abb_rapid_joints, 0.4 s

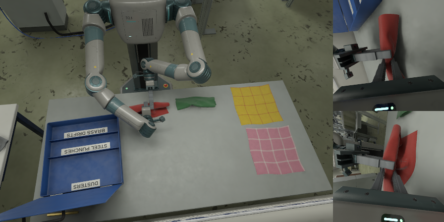R joints 79 5 -103 57 132 -107 -37, 501 -7 929, -82 -1 -57, 57 0 -82, 29. L joints 90 7 -124 135 30 -102 46, 510 28 930, 75 1 -66, -66 0 -75, 18. Torso joints 755. Base. Camera 1105 12 2045, -45 8 -89, 11 99 4
T_ROB_R: MoveAbsJ [79.3,4.7,-103.4,56.7,131.9,-107.3,-36.9], vmax, fine, tool0;
T_ROB_R: g_MoveTo 28.6;
T_ROB_L: MoveAbsJ [89.7,7.5,-124.1,135.1,30.2,-102.5,46.4], vmax, fine, tool0;
T_ROB_L: g_MoveTo 18.5;
Set_torso [754.5];
Set_base [0.0,0.0,0.0];

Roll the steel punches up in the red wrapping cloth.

T_ROB_R: MoveAbsJ [79.3,4.8,-103.2,56.7,131.8,-107.2,-37.1], vmax, fine, tool0;
T_ROB_R: g_MoveTo 43.7;
T_ROB_L: MoveAbsJ [89.7,7.7,-123.9,135.0,30.5,-102.1,46.3], vmax, fine, tool0;
T_ROB_L: g_MoveTo 9.7;
